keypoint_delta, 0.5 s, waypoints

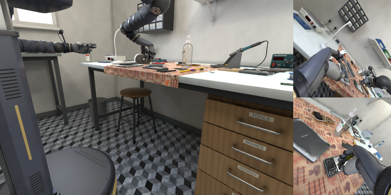R 15 39 962, 15 99 1, 99 -15 -1, 3, tips 15 38 123, 24 57 125, 6 54 124, -10 40 62, -21 39 57. L -383 -48 1110, 97 0 -24, -24 0 -97, 35, tips 15 -22 124, 24 -72 125, 6 -72 125, -10 -40 66, -22 -39 59. Base. Camera 856, 0 29 96, 100 0 0

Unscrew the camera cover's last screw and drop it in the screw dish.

R500509499504499499495500499t502514495i498489496m500494498r499501495l500501496 L501500500500500505498501496t500499500i500500500m500500500r500500500l500500499 B500500500
